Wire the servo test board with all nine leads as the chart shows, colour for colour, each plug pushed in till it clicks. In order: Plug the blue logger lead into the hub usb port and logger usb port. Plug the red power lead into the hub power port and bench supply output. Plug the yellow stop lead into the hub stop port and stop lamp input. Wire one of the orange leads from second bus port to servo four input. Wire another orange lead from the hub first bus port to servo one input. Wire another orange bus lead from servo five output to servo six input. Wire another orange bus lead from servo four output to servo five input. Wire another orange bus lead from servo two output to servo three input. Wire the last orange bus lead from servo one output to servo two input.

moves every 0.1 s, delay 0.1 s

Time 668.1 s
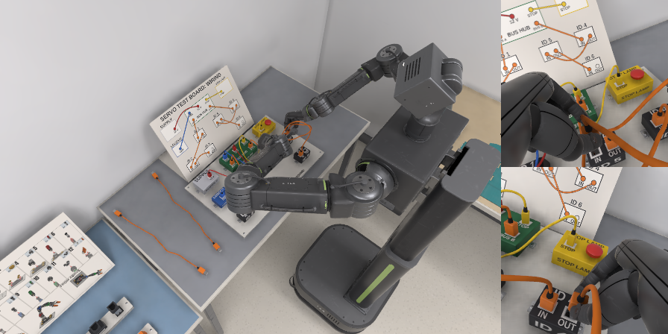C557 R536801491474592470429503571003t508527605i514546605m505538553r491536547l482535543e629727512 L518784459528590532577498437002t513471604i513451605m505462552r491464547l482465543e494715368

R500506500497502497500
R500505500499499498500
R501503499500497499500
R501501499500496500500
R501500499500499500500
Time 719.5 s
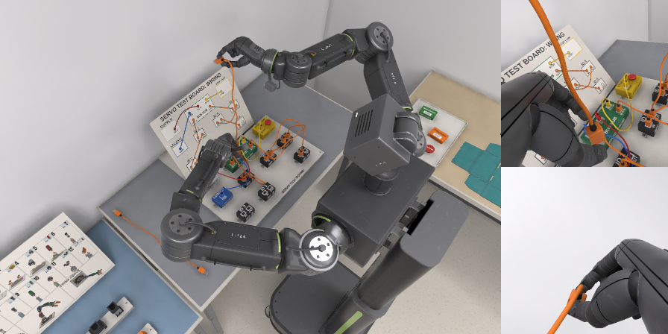C557 R480662440416552517457418538002t513528605i513548605m505538553r491536547l482535543e588673468 L486748427536592515528505404020t513483605i513439606m505463562r492466555l483467550e461692327

hold
hold
L504499500500501500500
L506500500
hold
hold
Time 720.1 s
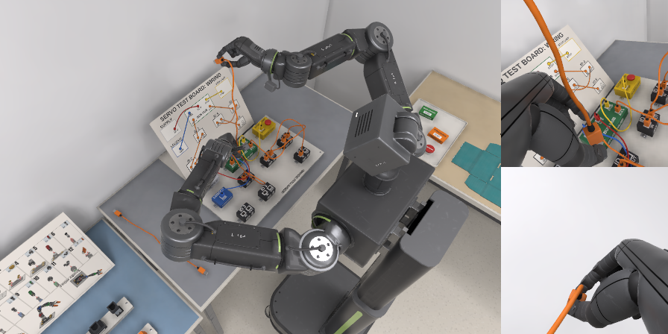C557 R480662440416552517457418538002t513528605i513548605m505538553r491536547l482535543e588673468 L487748428536592515528505404020t513483605i513439606m505463562r492466555l483467550e461692327

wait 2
Lt500496500i500504500
Lt500494500i500506500
Lt500494500i500506500
Lt500495500i500506500
Lt500495500i501506500
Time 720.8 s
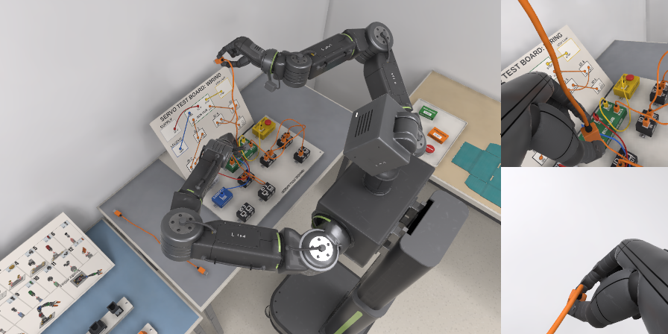C557 R480662440416552517457418538002t513528605i513548605m505538553r491536547l482535543e588673468 L487748428536592515527505404012t513478605i513444606m505463562r492466555l483467550e461692327

Lt500495500i501506500
Lt500495500i501506500
Lt500495500i500506500
Lt500496498i500505498
Rt501515495 Lt501491497i502509496m500500498r499500498l500500499
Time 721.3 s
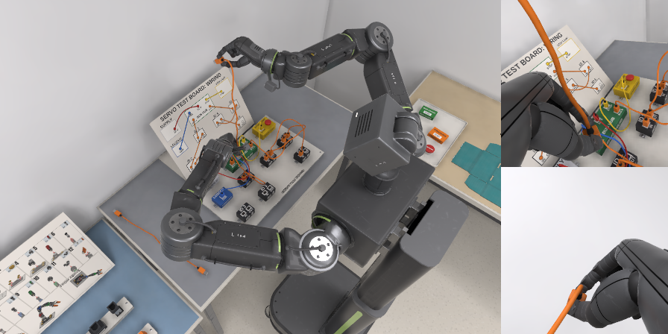C557 R480662440416552517457418538002t513528605i513548605m505538553r491536547l482535543e588673468 L487748428536592515527505404004t513473605i513450606m505463562r492466555l483467550e461692327

Lt501486495i502513494m500500497l500500498
Lt501485495i502513495r500500497
Lm500500497l501500498
Lt502486495r500500498l501500498
Lm500500497r500500498
